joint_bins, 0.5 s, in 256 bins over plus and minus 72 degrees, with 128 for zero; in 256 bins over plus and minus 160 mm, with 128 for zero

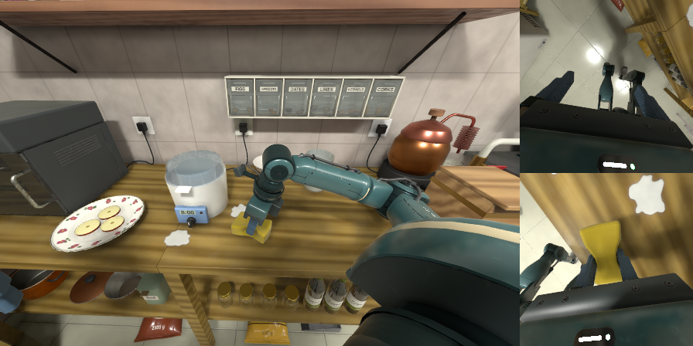R joints 50 60 -44 129 75 -96 23, 395 -223 79, 22 15 -96, 57 -82 0, 37. L joints 108 54 -80 121 112 -105 70, 351 204 217, 0 0 -100, 0 -100 0, 110. Torso joints 363. Camera 104 -49 453, 71 -47 -53, -55 -83 0

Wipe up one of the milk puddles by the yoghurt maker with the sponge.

162 87 91 105 113 117 198 82 128 128 128 128 128 128 128 255 128
